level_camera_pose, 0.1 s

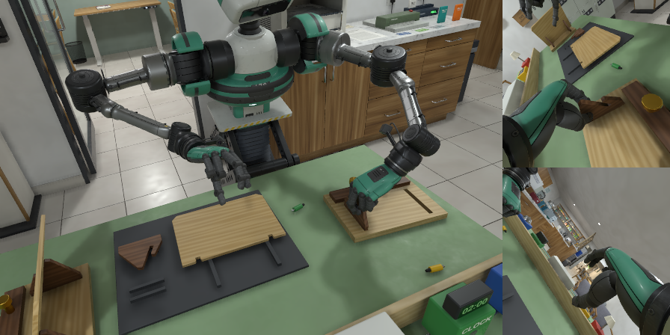R -78 454 598, 31 62 -72, 61 -71 -35, 75, tips 15 2 125, 24 92 126, 6 92 125, -10 40 66, -22 39 60. L 233 597 681, -6 100 7, 96 4 27, 3, tips 14 -37 124, 23 -55 126, 7 -55 125, -10 -43 56, -22 -41 51. Base. Camera 665, -4 55 83, 100 8 0
R480614399531562428561429465075t500500500i500500500m500500500r500500500l500500500 L558649420494600507596504527003t500500500i500500500m500500500r500500500l500500500 B500500500

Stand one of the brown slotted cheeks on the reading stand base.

R481614399531562428561429465076r500500499l500500499 L558652421495600508596503526000t506463480i496521490m497518490r500501500
